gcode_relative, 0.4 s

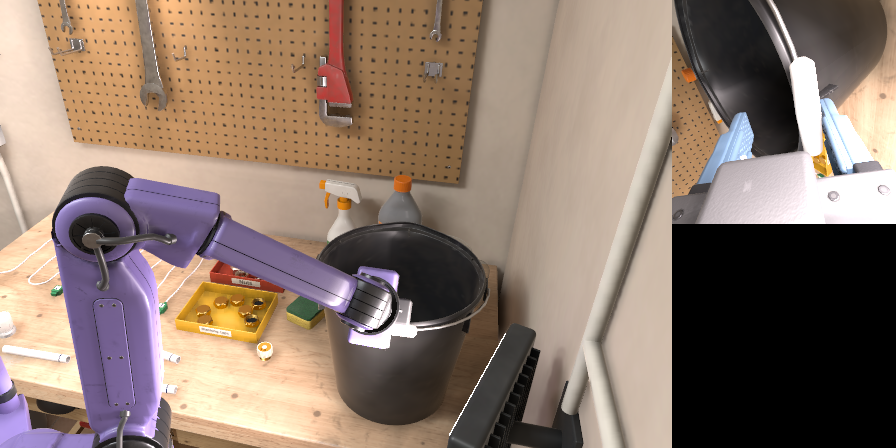R 475 -50 277, 53 53 -67, -47 -47 -74, 64. Camera 98 -539 796, 45 73 -52, 85 -52 0

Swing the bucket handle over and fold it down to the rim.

G91 G1 X8.0 Y8.4 Z46.8 A-0.1 B0.1 C0.0 S63.7
